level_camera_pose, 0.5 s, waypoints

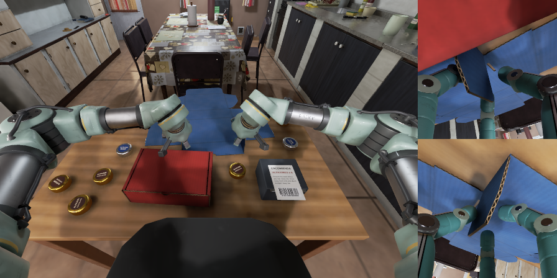R 119 456 478, -4 87 50, -100 1 -8, 29, tips 0 -22 147, 20 11 147, -19 11 147. L -106 457 461, -4 86 50, -100 1 -8, 30, tips 0 23 146, 20 -11 147, -20 -11 147. Base. Head 0 45. Camera 517, 0 71 70, 100 0 0
R530614369496587550400501492029t500500500i500500500m500500500 L473614365496586550400501492030t500500500i500500500m500500500 B500500500 E500500

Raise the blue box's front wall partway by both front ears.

R530614370496587550400501492008t500511500i491494500m509494500 L474614365496586550400501492010t500490500i491506499m509506499
